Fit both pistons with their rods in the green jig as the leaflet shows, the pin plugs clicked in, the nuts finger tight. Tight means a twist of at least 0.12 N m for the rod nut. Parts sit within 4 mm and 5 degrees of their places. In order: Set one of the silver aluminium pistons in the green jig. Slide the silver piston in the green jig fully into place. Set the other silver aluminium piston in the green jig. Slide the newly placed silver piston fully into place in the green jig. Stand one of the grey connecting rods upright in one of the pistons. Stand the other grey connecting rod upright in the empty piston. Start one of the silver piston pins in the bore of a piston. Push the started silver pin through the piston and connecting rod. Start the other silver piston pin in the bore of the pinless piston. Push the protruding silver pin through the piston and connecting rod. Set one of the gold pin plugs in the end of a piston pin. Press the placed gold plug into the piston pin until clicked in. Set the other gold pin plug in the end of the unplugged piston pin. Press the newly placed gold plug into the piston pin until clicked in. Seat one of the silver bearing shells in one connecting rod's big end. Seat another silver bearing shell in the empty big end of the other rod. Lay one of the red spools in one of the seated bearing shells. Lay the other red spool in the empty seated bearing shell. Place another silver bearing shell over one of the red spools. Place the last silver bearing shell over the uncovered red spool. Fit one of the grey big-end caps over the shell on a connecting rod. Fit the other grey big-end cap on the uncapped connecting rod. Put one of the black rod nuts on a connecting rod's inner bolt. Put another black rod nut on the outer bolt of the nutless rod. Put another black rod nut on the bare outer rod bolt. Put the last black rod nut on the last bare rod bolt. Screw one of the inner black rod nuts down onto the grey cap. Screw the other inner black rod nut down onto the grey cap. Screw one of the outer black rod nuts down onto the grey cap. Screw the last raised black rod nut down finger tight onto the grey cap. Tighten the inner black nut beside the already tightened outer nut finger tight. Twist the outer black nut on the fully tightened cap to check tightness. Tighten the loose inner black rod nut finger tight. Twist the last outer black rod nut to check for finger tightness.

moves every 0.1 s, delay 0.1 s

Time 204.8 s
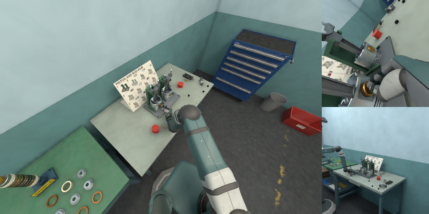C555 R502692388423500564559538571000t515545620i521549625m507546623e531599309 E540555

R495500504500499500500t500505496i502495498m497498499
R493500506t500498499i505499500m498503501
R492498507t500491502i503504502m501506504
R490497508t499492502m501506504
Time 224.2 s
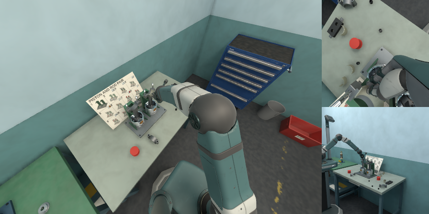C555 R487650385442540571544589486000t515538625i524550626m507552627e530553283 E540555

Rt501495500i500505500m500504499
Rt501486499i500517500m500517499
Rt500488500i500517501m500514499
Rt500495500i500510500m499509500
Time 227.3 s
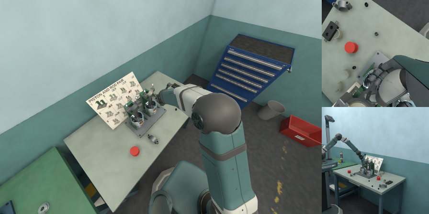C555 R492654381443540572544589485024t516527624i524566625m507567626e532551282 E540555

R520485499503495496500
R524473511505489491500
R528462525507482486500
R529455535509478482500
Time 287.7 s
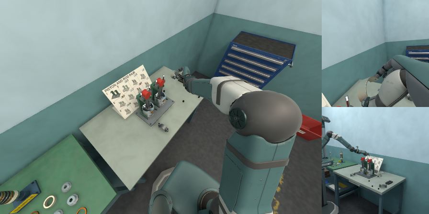C555 R526616402444560557558480579033t514514624i515579625m506545563e548544276 E540555

hold
R495504500501501504500
R488510501503502510500
R478519501506502518500
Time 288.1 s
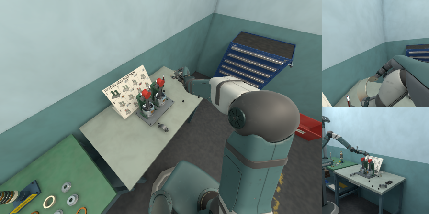C555 R524618402441556559560482578033t514514624i515579625m506545563e547545278 E540555

R470526502507502524500
R466528504507501527500
R466527506506500526500t502511499
R471522508505499519500
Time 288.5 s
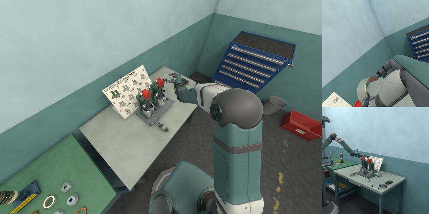C555 R511627404428527564566497575033t514514624i515579625m506545563e542554288 E540555

R476517511503498511500
R481511512
R486508511500498501500
R493503506
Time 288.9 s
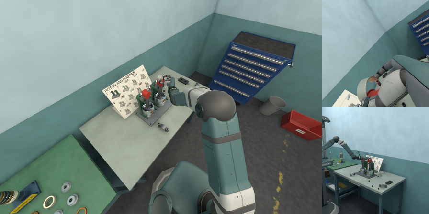C555 R503632408424518563564501577033t515514624i515579625m506545563e538561293 E540555

R498501502
hold
hold
hold
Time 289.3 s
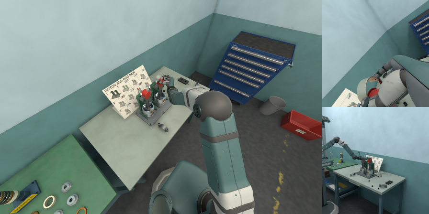C555 R502633409424518562564501577033t515514624i515579625m506545563e537563294 E540555

hold
R501499500
hold
hold
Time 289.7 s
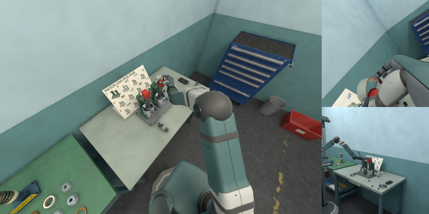C555 R502633409424518562564501577033t515514624i515579625m506545563e537563294 E540555

hold
R501505499
R501509499
R501513499
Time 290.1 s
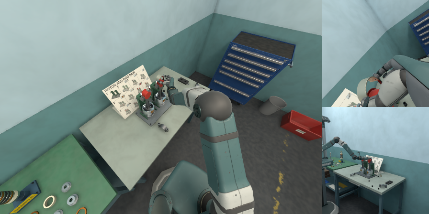C555 R502634409424518562564501577033t515514624i515579625m506545563e537563295 E540555

R500513499
R500513499500500499500
R500512500
R500512500500500500500
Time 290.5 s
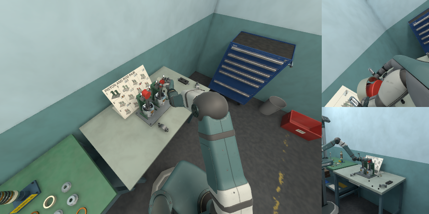C555 R502640409424519562564501577033t515514624i515579625m506545563e537567297 E540555

R500510500
R500507499
hold
hold
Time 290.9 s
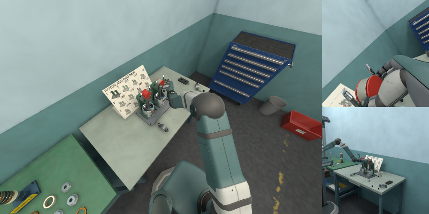C555 R502643409424519562564501577033t515514624i515579625m506545563e537568298 E540555

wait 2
Rt500508499i501492499
Rt500503500i500497500
Rt500499500i500501500
Rt500496500i500503500
Ri500503500
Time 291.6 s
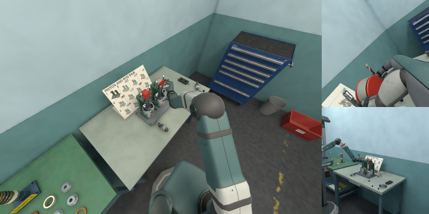C555 R502643409424519562564501577034t515514624i515580625m506545563e537568298 E540555

hold
hold
Rt500496500i500503500
Rt500495500i499504500
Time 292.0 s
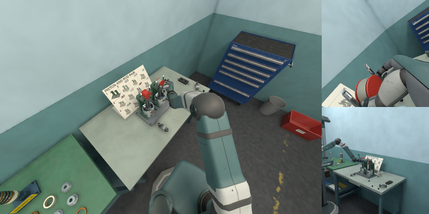C555 R502643409424519562564501577035t515513624i515581625m506545563e537568298 E540555

hold
Rt500494500i499505500
hold
R500499500t499493500i499505500
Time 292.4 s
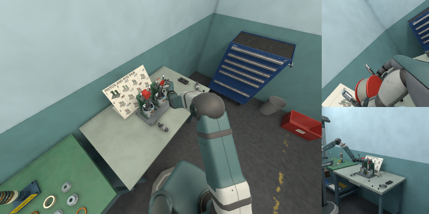C555 R502643409424519562564501577035t515512624i515581625m506545563e537568298 E540555

R500494500i499506500
R500489501
R500490501t500498500
Rt501504500i501499500m500499511
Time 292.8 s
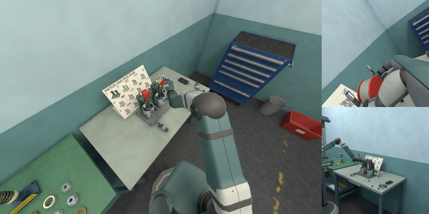C555 R502640409424519562564501577043t514506624i514584626m506545563e537566297 E540555

Rt501510500i501493500m500499509
Rt501513499i502489499m500500503
Rt501508500i501494500m500500497
Rt500497500i500505500m500500503
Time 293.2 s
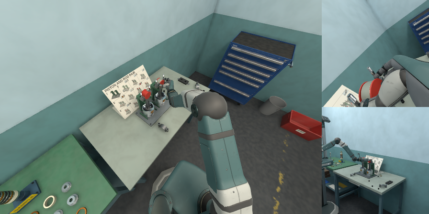C555 R502639409424519562564501577029t515516624i516576625m506544570e537566297 E540555

hold
hold
hold
Rt500496500
